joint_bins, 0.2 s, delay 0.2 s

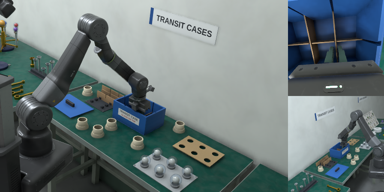R joints 26 45 86 3 37 -10, 531 -297 850, 19 -6 -98, -31 -95 0, 14. Torso joints 428. Base. Camera -908 -827 1729, 84 31 -44, 39 -91 11

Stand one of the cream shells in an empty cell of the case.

128 117 124 127 143 129 32 128 128 128 128
